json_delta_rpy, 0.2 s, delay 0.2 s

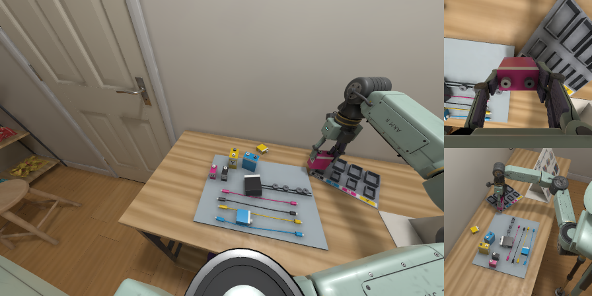R 731 -208 121, -1 1 -100, 24 -97 -1, 59. Base. Head 19 43. Camera 234 27 524, 69 24 -68, 33 -95 0

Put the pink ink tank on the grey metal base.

{"arm": {"position": {"x": 10.1, "y": -27.2, "z": -1.1}, "rotation": {"roll": 0.3, "pitch": 0.1, "yaw": 8.4}, "grip": 0.43}}
